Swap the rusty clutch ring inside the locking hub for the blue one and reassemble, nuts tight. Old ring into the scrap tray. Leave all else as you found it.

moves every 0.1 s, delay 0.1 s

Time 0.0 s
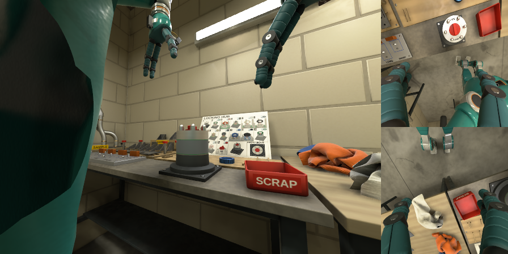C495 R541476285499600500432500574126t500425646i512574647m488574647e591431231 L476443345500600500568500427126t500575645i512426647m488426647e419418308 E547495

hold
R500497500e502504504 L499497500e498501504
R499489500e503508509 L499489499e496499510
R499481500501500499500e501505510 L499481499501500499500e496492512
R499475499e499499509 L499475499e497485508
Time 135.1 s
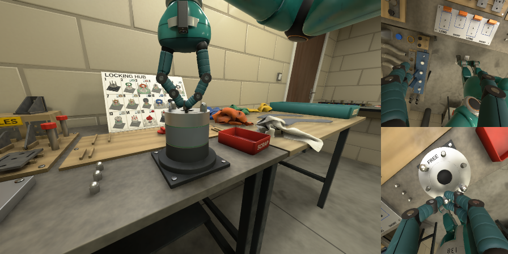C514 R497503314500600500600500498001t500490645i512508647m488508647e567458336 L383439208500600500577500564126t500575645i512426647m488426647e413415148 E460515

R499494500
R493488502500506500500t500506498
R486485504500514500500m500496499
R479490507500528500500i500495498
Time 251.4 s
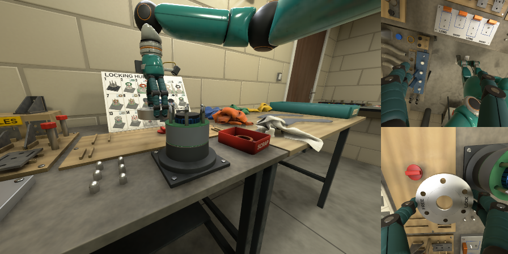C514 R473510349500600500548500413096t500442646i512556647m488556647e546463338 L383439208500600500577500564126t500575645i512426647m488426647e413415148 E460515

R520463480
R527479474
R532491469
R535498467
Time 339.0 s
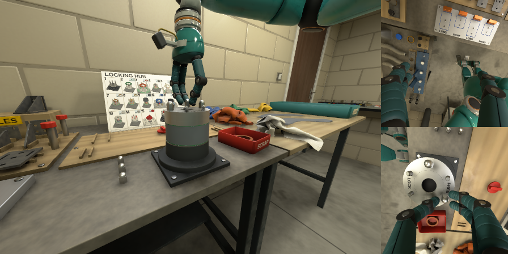C514 R498504335500600500428500570017t500482646i512516646m488517647e572454334 L383438208500600500577500564126t500575645i512426647m488426647e413415149 E460515

R500500501500443500500
R500500501500443500500
R500501501500442500500
R500500501500442500500
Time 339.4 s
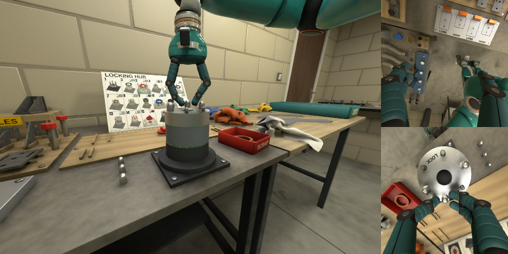C514 R498504335500600500401500490017t500482646i512516646m488517647e572455334 L383439208500600500577500564126t500575645i512426647m488426647e413415148 E460515

R500500501501443500500
R499500501500443500500e499502501
R499500500500442500500
R499500500500442500500
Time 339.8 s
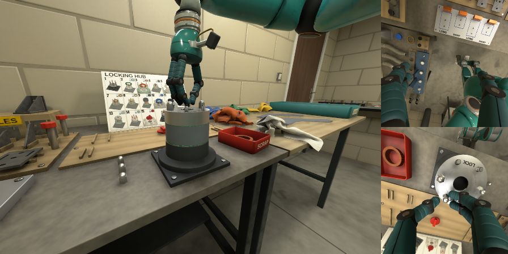C514 R498504335500600500444500417017t500482646i512516646m488517647e571456335 L383438208500600500577500564126t500575645i512426647m488426647e413414149 E460515

R499499500501442500500e499501500
R499501500500443500500
R499500500500443500500
R499502500500442499500
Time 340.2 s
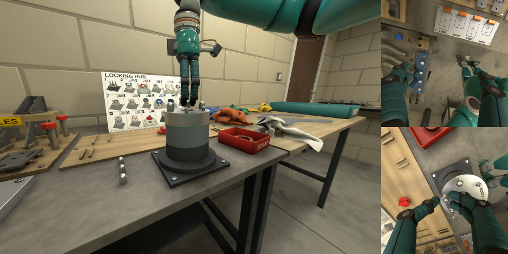C514 R497504335500600500527500404017t500482646i512516646m488517647e571458335 L383439208500600500577500564126t500575645i512426647m488426647e413415148 E460515

R499501500501442500500e497503501
R499501500500447500500t500504500i500496500m500495500
R499500500500467500500t500505500
R499500500500488500500t500505500i500496500m500495500
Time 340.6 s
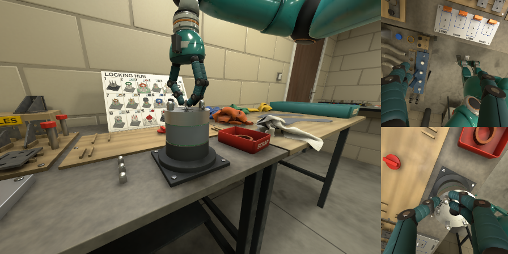C514 R497504335500600500588500452014t500484646i512515646m488515647e570459336 L383438208500600500577500564126t500575645i512426647m488426647e413415149 E460515

Rt500505500i500495500m500494500
Rt500505500m500499500
Rt500505500i500495500
R500500500t500501500i500495500
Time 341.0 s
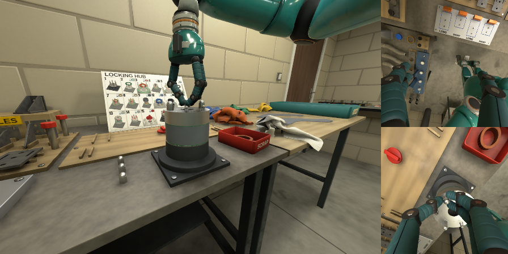C514 R497504335500600500590500457004t500490646i512510647m488512647e570460336 L383438208500600500577500564126t500575645i512426647m488426647e413415149 E460515

Ri500495500
Rt500503499i500498499m500497499
Rt500508497i500496498m500494498
Rt500510496i500495497m500493497
hold
R500500500500504500500
R501500500500524500500m500494498
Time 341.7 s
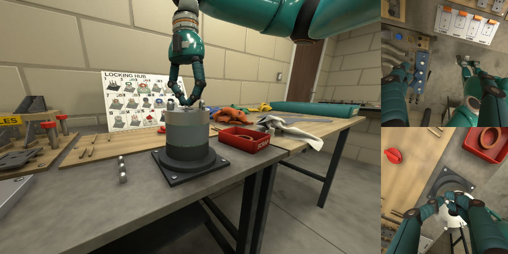C514 R497504335500600500590500456001t500491646i512508647m488511646e570460336 L383438208500600500577500564126t500575645i512426647m488426647e413415149 E460515

R501499501500546500500e503495499
R501499500500555500500
R501500500500557500500t500509496i500494498m500493498
R501500500500558501500t500510495i500493497
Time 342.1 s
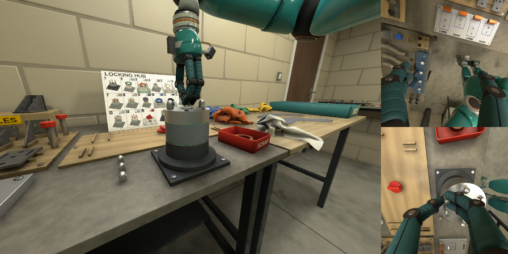C515 R497504336500600500543500410001t500491646i512508647m488511647e570458335 L383438208500600500577500564126t500575645i512426647m488426647e413415149 E460515

R501500499500558501500t500511495i500492497m500492497e503494498
R501500499500558500500
R500499499500558500500
R500499499500557500500
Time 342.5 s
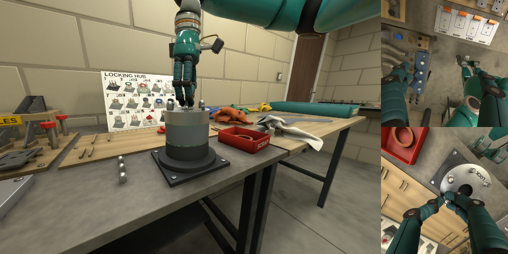C514 R498504336500600500458500409000t500492646i512508647m488510647e572457335 L383438208500600500577500564126t500575645i512426647m488426647e413415149 E460515

R499500499500557501500
R499500499500558501500e501493498
R499499499500558501500
R498500499500557500500
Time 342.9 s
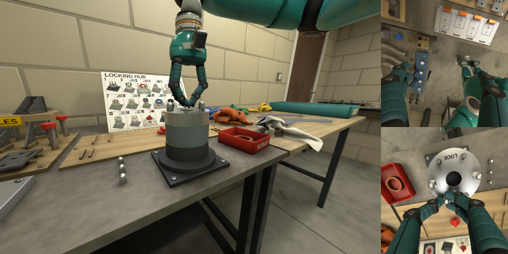C514 R499505335500600500403500474000t500491646i512508647m488510646e572456334 L383439208500600500577500564126t500575645i512426647m488426647e413415148 E460515

R498500499500558500500
R498500500500558501500
R498500500500558501500
R498500500500558500500m500495498
